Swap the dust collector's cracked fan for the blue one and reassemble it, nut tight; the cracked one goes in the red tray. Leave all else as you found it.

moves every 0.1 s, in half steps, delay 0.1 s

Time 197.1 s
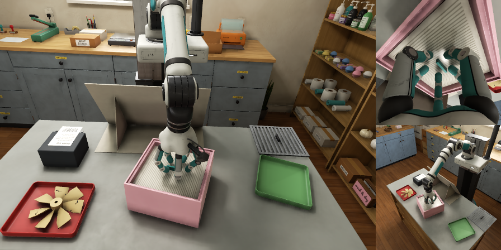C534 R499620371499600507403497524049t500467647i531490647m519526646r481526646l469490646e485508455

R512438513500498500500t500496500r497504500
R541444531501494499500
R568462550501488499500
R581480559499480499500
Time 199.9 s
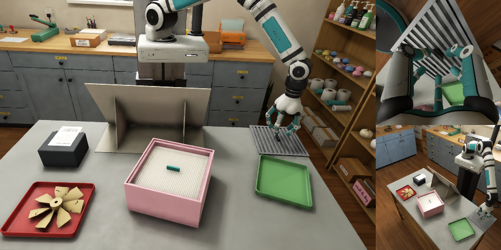C534 R604633444500600500492500400060t500462647i536488647m522531646r478531646l464489646e537506489

R498514504499490499500
R499504501
hold
hold
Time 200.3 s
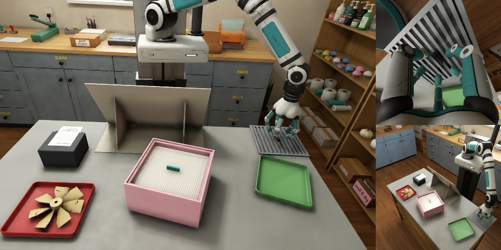C534 R604636444500600499498499400060t500462647i536488647m522531646r478531646l464489646e538509489

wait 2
R497506503t500503500i496501500m498498500r502498500l503501500
R497516503t500505500i495502500m497496500r502496500l504501500
R497524503t500505500i495502500r502496500l504501500
R499526501t500505500i495502500m498496500r502496500l504501500
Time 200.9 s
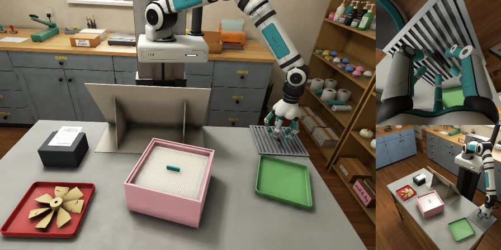C534 R604638444500600500498500400056t500464647i534489647m521529646r479529646l466489646e539510488

R497520500t500505500i495502500m498496500r503497500l504501500
R497510500501500499500t500505500i495501500m498496500r503497500l504501500
R497502503t500505500i494501500m497496500r503497500l504501500
Rt500505500i494501500m497497500r503496500l504501500
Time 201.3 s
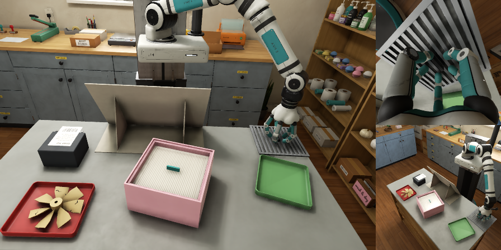C534 R604643444500600500498500400045t500471647i528491647m518525646r482525646l470490646e540513487

Rt500505500i495502500m497497500l504502500
Rt500499500i494502500m497496500r503496500l504502500
Rt500498500i494502500m497496500r503496500l504502500
Rt500498500i494502500m497496500r503496500l505501500
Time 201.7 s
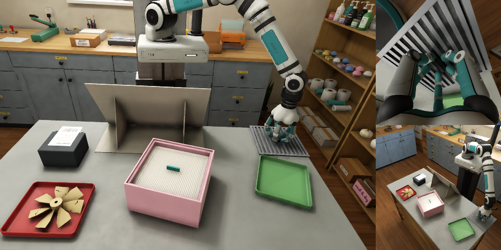C534 R604643444500600500498500400036t500475647i522493647m515521647r485522646l475492647e540513487

Ri494502499m497496500r503496500l505501500
Ri494502499m497496500r503496500l505501500
Ri494502500m497496500r503496500l505502500
Ri495502500m497496500r503496500l505502500
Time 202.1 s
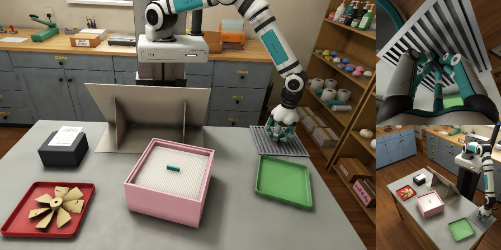C534 R604643444500600500498500400029t500473647i515495647m512517647r488517647l480493647e540513487

Ri495502500m500499500r503496500l505502500
Ri494502500r500500499l505502500
Ri499500499m500501499r500501499l505502500
Ri499500499l506502500
